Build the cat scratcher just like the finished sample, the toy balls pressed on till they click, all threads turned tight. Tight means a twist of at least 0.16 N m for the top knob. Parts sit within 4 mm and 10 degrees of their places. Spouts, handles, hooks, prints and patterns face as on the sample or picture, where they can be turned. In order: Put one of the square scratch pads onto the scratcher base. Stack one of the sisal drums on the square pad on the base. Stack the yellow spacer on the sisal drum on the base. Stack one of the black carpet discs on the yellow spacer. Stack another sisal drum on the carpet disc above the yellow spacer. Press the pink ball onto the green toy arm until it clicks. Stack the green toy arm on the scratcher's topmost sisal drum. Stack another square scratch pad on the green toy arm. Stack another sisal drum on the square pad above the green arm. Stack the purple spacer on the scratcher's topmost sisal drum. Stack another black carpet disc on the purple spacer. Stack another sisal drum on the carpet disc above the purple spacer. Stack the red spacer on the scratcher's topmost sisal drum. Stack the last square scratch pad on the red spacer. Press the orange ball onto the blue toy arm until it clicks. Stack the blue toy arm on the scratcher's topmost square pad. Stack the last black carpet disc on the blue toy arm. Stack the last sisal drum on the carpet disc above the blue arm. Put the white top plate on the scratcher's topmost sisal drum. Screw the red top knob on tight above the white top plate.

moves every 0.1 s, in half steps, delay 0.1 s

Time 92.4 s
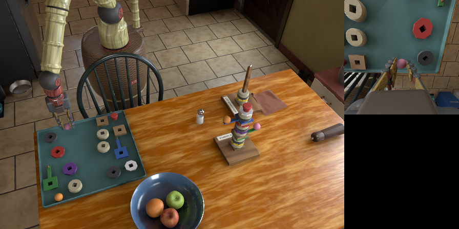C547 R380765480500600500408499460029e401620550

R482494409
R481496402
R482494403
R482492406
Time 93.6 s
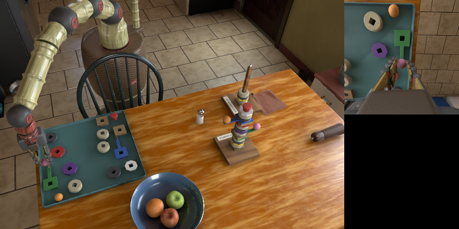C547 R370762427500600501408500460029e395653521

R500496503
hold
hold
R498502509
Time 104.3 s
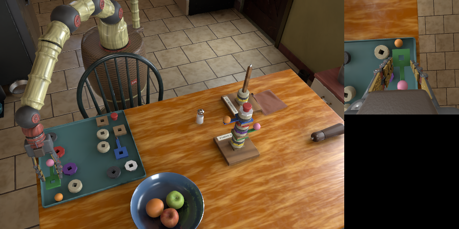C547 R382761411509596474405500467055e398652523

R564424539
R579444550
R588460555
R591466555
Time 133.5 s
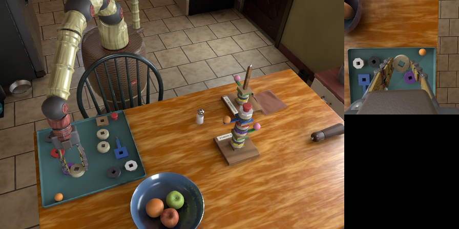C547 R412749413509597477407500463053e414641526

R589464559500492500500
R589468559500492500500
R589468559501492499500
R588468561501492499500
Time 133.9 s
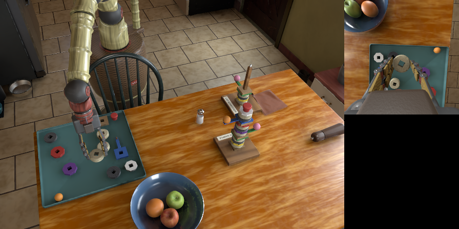C547 R431741425510597477409499458053e423628536

R588468561501492499500
R589466559501492499500
R589468559501494499500
R589468559500492500500
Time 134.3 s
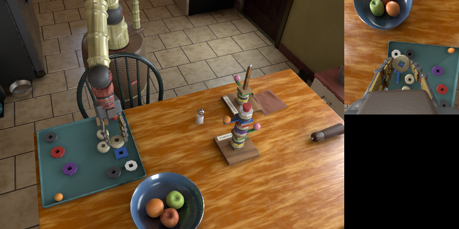C547 R451735437512597478412500453053e431619546

R589468559500492500500
R591466560503492500500
R589468559503492500500
R588468558501492499500
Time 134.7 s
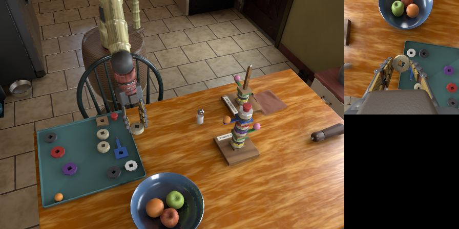C547 R473728452512597479415499447053e440611558

R588468561501492499500
R589466559501492499500
R589468559500492500500
R589468559499494499500
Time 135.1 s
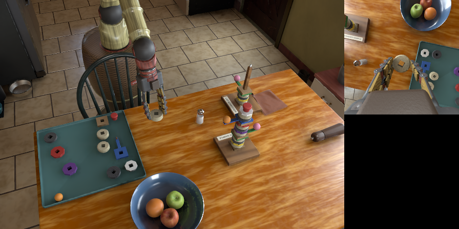C547 R490722463514597480418500443053e445608564

R589466559500494497500
R587468559501492499500
R588468558501492499500
R589468556501492499500
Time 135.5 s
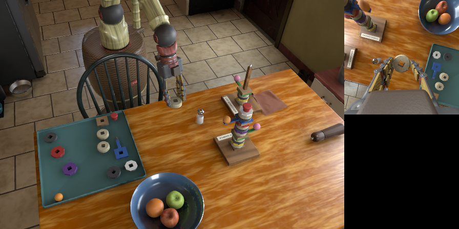C547 R510716475515597480421499439053e450605572

R588468558500492500500
R585470558500492500500
R587468556501492499500
R587466556501492499500
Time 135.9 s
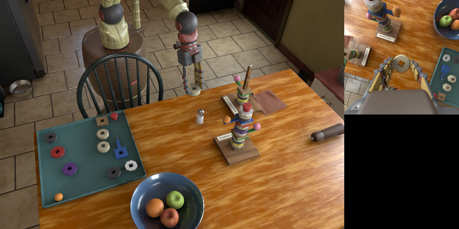C547 R530710488515597480424499435053e457604577

R587468556501492499500
R585470558500492497500
R585470558500492497500
R587472556501492499500
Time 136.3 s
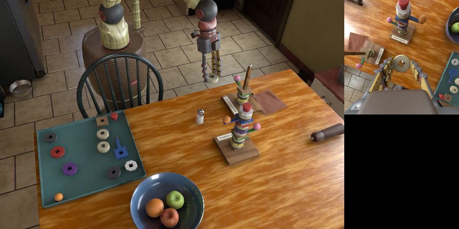C547 R552703502517597482429499430053e465605582

R588476558501492499500
R588480558500494497500
R587482559501494499500
R588484558501494499500
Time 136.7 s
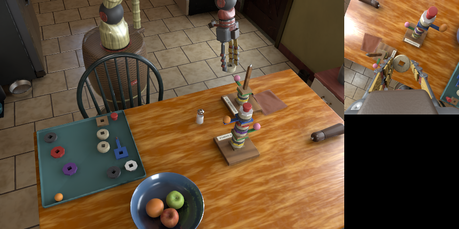C547 R570699513518597483432499427053e473607584

R588488558
R582492555499496499500
R572492549
R551494536
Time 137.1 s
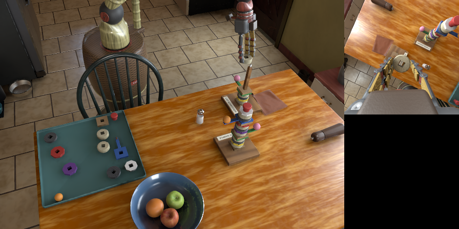C547 R589697526518597483434499424053e484612586

R529496521
R509496508
R499496501501500499500
hold
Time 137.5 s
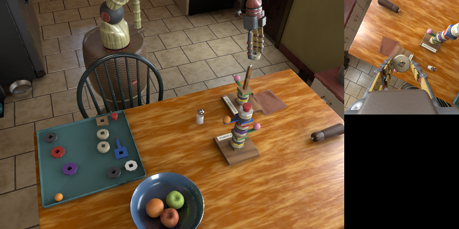C547 R598697531519597483435500424053e489615587

hold
hold
R497496500
R496496499
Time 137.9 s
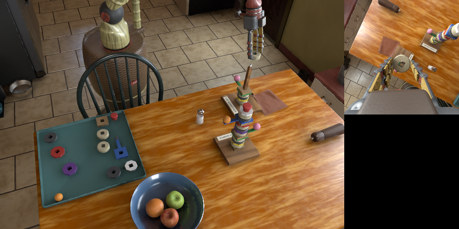C547 R598697531519597484435500424053e489616587

R493496499
R493496499
hold
hold
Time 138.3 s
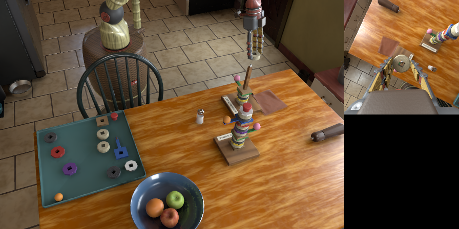C547 R597697531519597484435500424053e489615587

hold
R496506502
R494520500
R494534500
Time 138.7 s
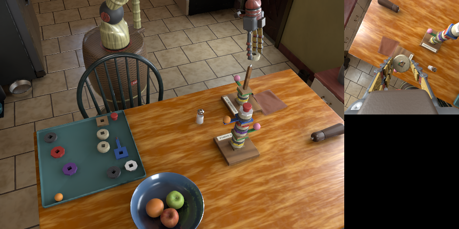C547 R597699531519597484435500424053e489615587

R494540500503500500500
R496542502
R496538502
R496530502
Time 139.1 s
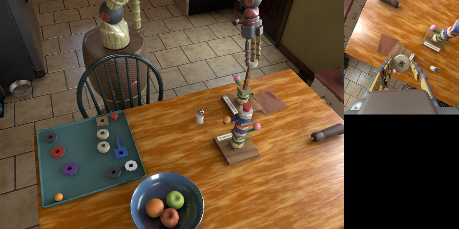C547 R597708531519597485435501424053e490617586

R496522502
R496528502
R497542500
R497560500499500499500
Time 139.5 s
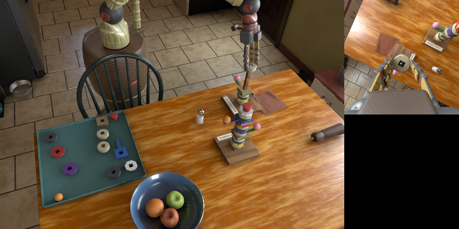C547 R597717531519597485435501424053e492620585

R497570500
R497574500
R496576499
R496572499
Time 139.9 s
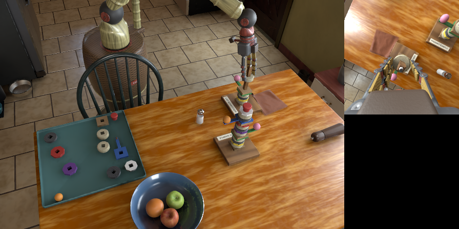C547 R597732531519597484435501424053e495624584

R496566499
R497544500
R497526500500500500516
hold
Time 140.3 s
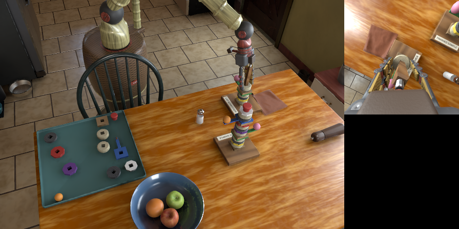C547 R597745531519597484435501424053e498629582

R497500500
hold
hold
hold
